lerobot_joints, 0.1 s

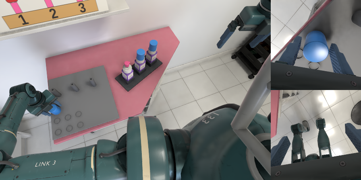R joints 128 38 -100 104 -57 97 -115, 392 -140 357, 0 0 -100, 0 -100 0, 110. L joints 69 99 -95 82 97 -65 32, 280 640 39, 1 -1 -100, 77 -64 1, 56. Torso joints 367. Base. Camera 54 235 705, 44 -2 -90, -4 -100 1
{"right_j1.pos": 128.5, "right_j2.pos": 37.6, "right_j3.pos": -99.9, "right_j4.pos": 103.9, "right_j5.pos": -57.4, "right_j6.pos": 96.6, "right_j7.pos": -114.5, "right_grip.pos": 100, "left_j1.pos": 69.2, "left_j2.pos": 98.6, "left_j3.pos": -94.8, "left_j4.pos": 82.4, "left_j5.pos": 97.4, "left_j6.pos": -65.0, "left_j7.pos": 32.2, "left_grip.pos": 51, "t1.pos": 367.5, "forward.pos": 0.0, "left.pos": 0.0, "turn_left.pos": 0.0}

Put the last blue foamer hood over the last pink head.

{"right_j1.pos": 128.5, "right_j2.pos": 37.6, "right_j3.pos": -99.9, "right_j4.pos": 103.9, "right_j5.pos": -57.4, "right_j6.pos": 96.6, "right_j7.pos": -114.5, "right_grip.pos": 100, "left_j1.pos": 69.2, "left_j2.pos": 98.6, "left_j3.pos": -94.8, "left_j4.pos": 82.4, "left_j5.pos": 97.4, "left_j6.pos": -65.0, "left_j7.pos": 32.2, "left_grip.pos": 33, "t1.pos": 367.5, "forward.pos": -0.1, "left.pos": 0.1, "turn_left.pos": 0.0}
